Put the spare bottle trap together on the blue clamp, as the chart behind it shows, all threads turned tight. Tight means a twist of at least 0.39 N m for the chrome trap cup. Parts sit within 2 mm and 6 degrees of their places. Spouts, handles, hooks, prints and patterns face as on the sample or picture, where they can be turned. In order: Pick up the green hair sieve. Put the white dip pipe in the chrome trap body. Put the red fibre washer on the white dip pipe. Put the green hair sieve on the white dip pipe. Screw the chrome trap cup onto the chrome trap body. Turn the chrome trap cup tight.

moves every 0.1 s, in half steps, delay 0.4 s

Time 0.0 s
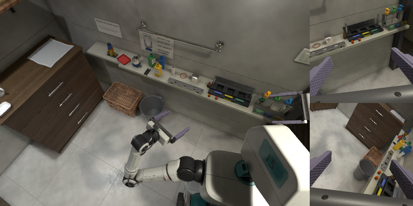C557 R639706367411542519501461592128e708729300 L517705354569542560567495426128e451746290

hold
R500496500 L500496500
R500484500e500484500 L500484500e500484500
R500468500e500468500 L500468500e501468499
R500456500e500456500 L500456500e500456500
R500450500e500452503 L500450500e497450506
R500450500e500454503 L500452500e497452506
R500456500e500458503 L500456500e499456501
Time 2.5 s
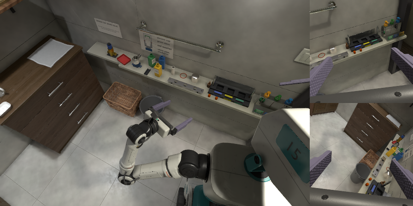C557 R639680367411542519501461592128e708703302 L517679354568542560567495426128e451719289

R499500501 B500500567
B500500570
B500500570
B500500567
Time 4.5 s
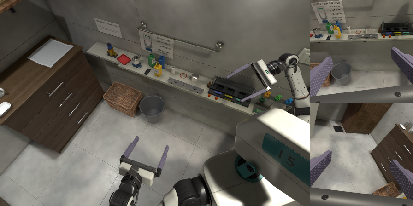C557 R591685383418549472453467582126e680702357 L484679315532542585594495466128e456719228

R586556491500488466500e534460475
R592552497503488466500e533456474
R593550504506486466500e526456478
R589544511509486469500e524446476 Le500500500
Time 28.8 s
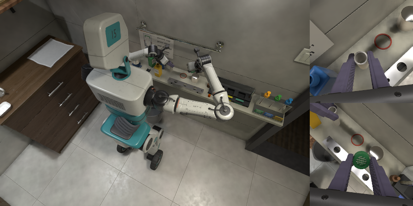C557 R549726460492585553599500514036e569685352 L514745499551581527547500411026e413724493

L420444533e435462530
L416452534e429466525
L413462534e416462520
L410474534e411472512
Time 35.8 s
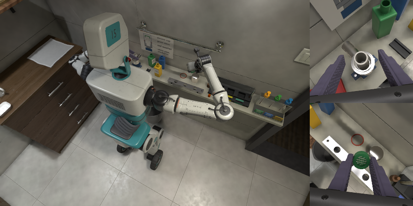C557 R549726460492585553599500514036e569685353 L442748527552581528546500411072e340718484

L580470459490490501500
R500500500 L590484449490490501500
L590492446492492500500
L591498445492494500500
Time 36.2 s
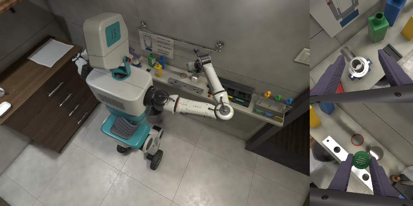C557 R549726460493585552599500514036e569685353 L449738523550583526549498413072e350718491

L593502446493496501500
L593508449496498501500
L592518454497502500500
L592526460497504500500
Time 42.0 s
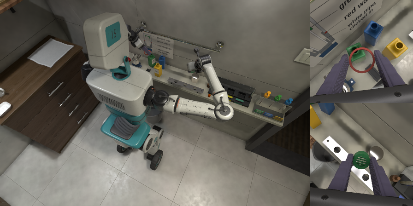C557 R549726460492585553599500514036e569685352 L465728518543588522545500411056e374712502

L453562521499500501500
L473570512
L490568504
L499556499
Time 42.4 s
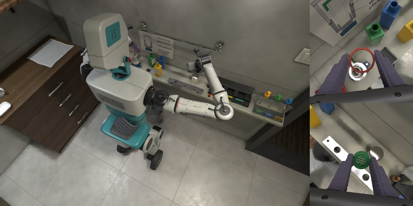C557 R549726460492585553599500514036e569685352 L447732526542588522546500411056e357713497

L500540500
L499524501
hold
hold
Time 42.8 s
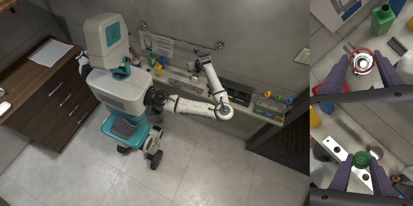C557 R549726460492585553599500514036e569685353 L444746527542588521546500411056e350717491

hold
L497506497
L494512497
L492510497
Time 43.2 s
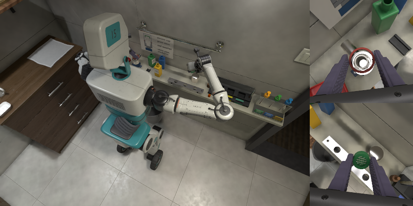C557 R549726460492585553599500514036e569685353 L443749528542588521546500411056e350718490

L493506496
L494506497
L499508499503500497500
L499512499504500493500
L500512500504500490500
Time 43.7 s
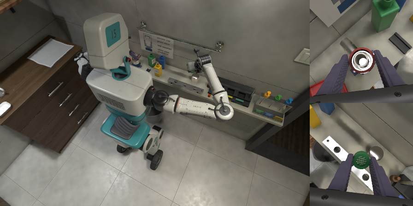C557 R549726460492585553599500514036e569685353 L442752527542588521546500411056e347718489

L500508500
hold
hold
L500502500500500500519
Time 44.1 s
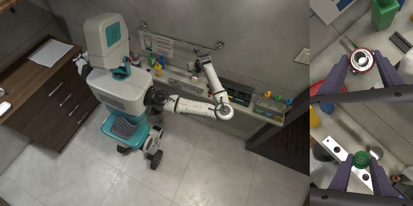C557 R549726460492585553599500514036e569685353 L442753527545586524546500411056e343719486

hold
hold
hold
hold
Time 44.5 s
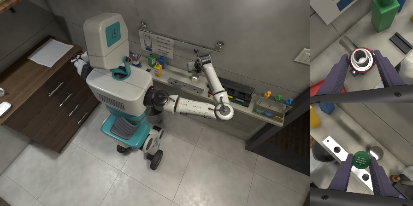C557 R549726460492585553599500514036e569685353 L442754527547585524546500411056e343719485

hold
R490500501 L497492500
R475504503497498500500 L494478497
R450506506493494499500 L483464491
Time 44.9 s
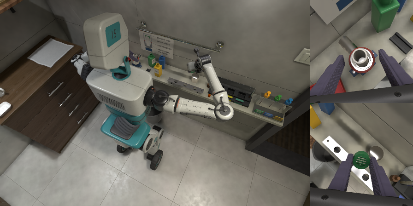C557 R549726460492585553599500514036e569685353 L442754527547585524546500411075e343719485

R428510512490492498500 L468454484
R412512513487492498500 L456454478
R404510513486492497500 L455464477
R408508512487490498500 L461476480
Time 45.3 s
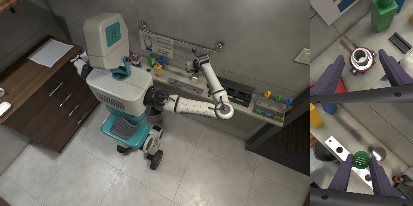C557 R543727461492586550599500516036e570685356 L440750526547585525546500411075e342717485

R421508510490490498500e498478578 L472484486
R441506508493494499500e494478562 L486490491
R460504505494496500500
R477502503 L500500500
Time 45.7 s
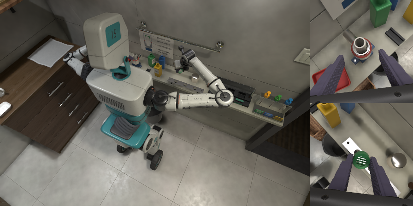C557 R521729464490591540597500524036e572681375 L430741521547585525546500411075e332708481

hold
R499500499500500500500
hold
hold
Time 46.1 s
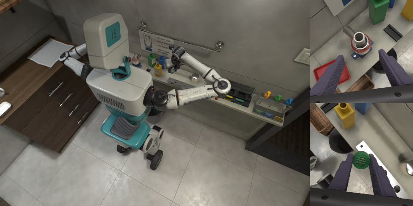C557 R513730465490593536597500526036e571678385 L429740520547585524546500411075e330706479

B500500504
B500500516
B500500532
R499500501 L497500500 B500500546
B500500557
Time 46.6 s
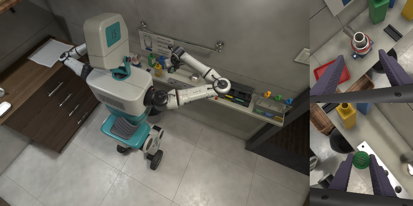C557 R513730465490593536596500526036e571678386 L429740520547585524546500411075e330706479

R499500501 B500500565
B500500567
B500500564
R500500500 L499500499 B500500556
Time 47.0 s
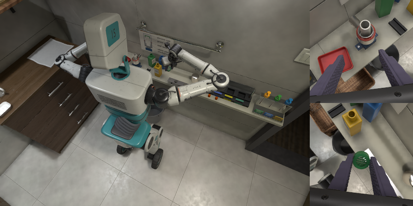C557 R505730473486593535593500537036e570678404 L415740519544585529555500417075e319706464

B500500544
L501500501 B500500530
B500500514
R503500500 L503500500
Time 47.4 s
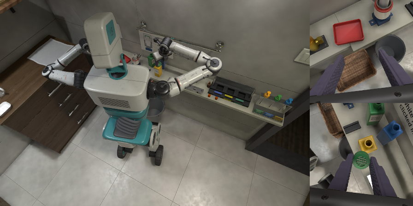C557 R485730486479593531583500556036e565678430 L387740511537585538572500431075e307705440

L503500500
R501500499
hold
hold
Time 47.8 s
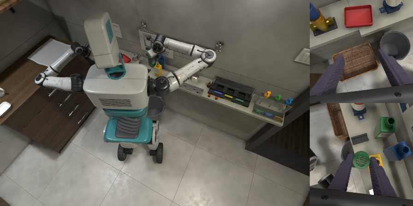C557 R480730489477593530579500561036e563678437 L380740508534585540576500435075e304706433

R487502507499500499500
R469504517497500497500
R447506526494502494500
R433508535493502490500
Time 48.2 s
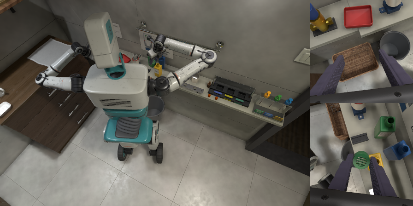C557 R480730489477593530580500561036e563678437 L381740508534585540576500435075e305706433

R423510542492502489500
R420510544492502491500
R422512546492502491500
R424514549493504490500e402490557
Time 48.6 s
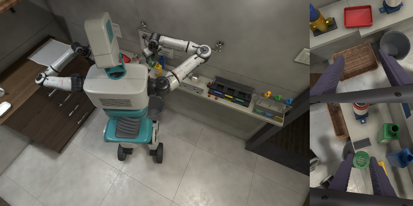C557 R469732494482595526580499560036e552675451 L381740508534585540576500435075e305706433

R426514550493504493500e400492547
R431514553493502493500
R446516550493502493500
R461514546494502497500
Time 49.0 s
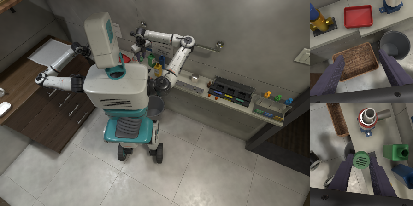C557 R450735506491598518581497558036e530673467 L381740508534585540576500435075e305706433

R477508536496502499500
R490506524
R496504513500500500500
hold
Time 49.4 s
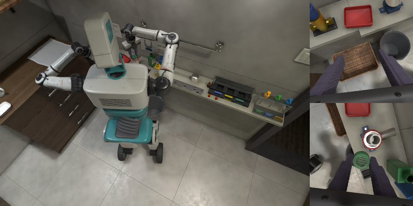C557 R439738516495599512582497557036e510674473 L381740508534585540576500435075e305706433

hold
hold
R503502511499500499500
R505504523494500497500
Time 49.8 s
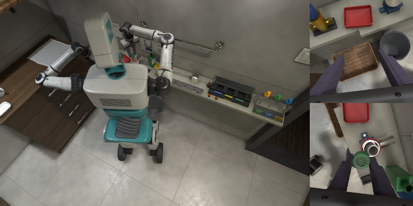C557 R438739518496599511582497557036e507675474 L381740508534585540576500435075e305706433

R510504530492500497500
R515502533493500499500
R512506524
R506514511499500501500
R501516504
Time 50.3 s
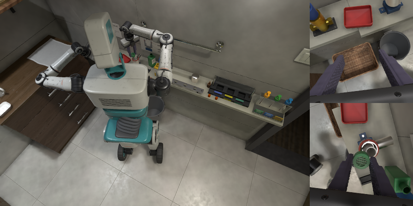C557 R439739523497600507582498557036e503676475 L381740508534585540576500435075e305706433

R500516503
R499510504
R497506506499500499500
R497508506497500497500
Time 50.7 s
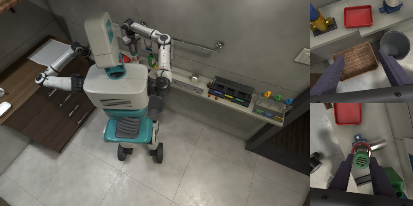C557 R441742526497600505582500557036e502678475 L381740508534585540576500435075e305706433

R497512503494500494500
R499516501492500494500
R499522501492500494500
R500526500493500496500
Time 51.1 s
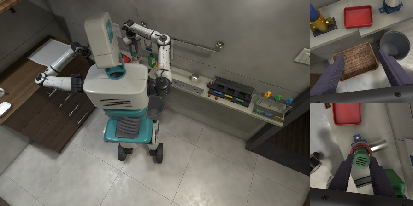C557 R441743526498600504582500557036e499678475 L381740508534585540576500435075e305706433

R500524500
R500510500499500499500
R500502500
hold
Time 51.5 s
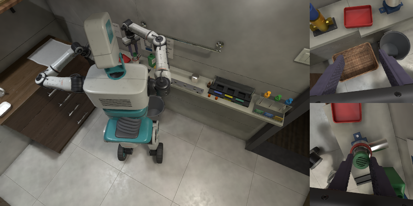C557 R441745526502600498582499557036e493680476 L381740508534585540576500435075e305706433

hold
R500500500500500500540
R500500500500500500540
R500500500500500500540
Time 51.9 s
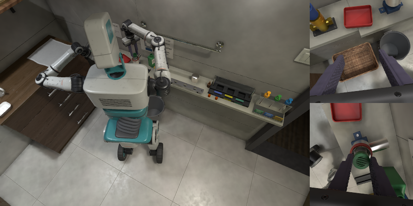C557 R441745526503600497582499557036e492680476 L381740508534585540576500435075e305706433

R500500500500500500540
R500500500500500500527
hold
R500498500
R500484500
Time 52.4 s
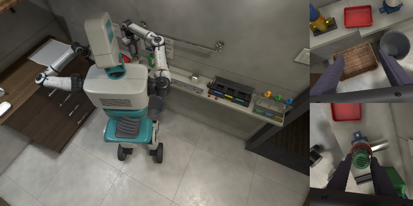C557 R441745526503600497582500557061e492680476 L381740508534585540576500435075e305706433

R500472497
R509476480501502501500
R520488461506506503500
R539494445508508506500
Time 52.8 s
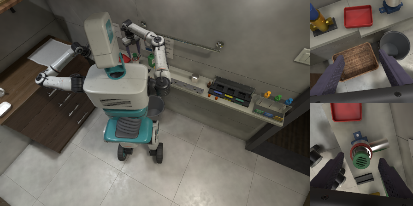C557 R441745526503600497582500557077e492679476 L381740508534585540576500435075e305706433

R553494437510510507500
R564490437511512509500
R574484441511512509500
R583484447511512509500
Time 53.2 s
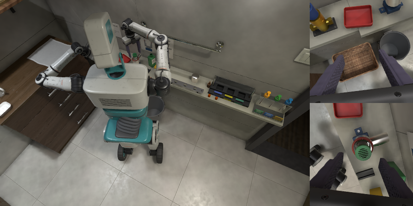C557 R444741521501600500584499554077e506676475 L381740508534585540576500435075e305706433

R588486450511514506500
R590490454511514506500
R592494460511514506500
R597498462510516504500e587506415
